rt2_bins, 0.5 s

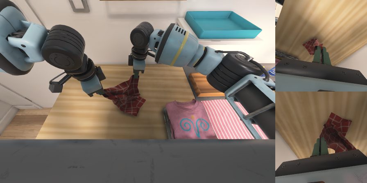R 543 9 153, 2 13 -99, -100 -6 -3, 2. L 406 152 203, 16 -3 -99, 88 46 13, 5. Base. Head 0 55. Camera 171 0 533, 57 0 -82, 0 -100 0

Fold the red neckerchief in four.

0 124 106 174 130 114 190 243 109 119 159 131 126 154 245 128 128 128 128 128
